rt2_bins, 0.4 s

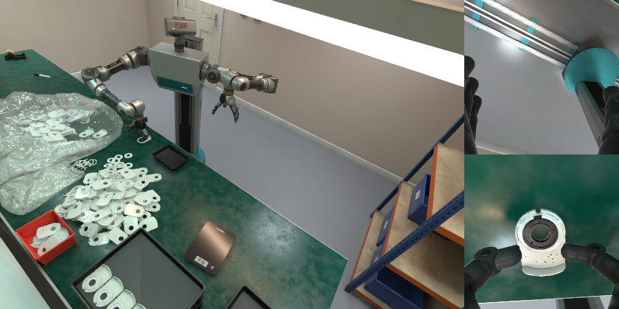R 460 -90 783, 0 0 -100, -40 -92 0, 36, tips 0 -28 129, 23 100 131, 0 26 130, -23 102 129. L 344 427 1040, 0 0 -100, 0 -100 0, 126, tips 0 76 145, 23 -74 147, 0 -74 147, -23 -74 147. Base. Camera 1559 676 1833, -74 -10 -66, -25 96 14

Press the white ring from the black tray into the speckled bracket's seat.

0 128 128 110 128 128 128 182 128 128 128 128 128 128 128 128 128 128 128 128 128 128 128 128 128 128 0 128 128 128 128 128 128 128 128 128 128 128 128 128 128 128
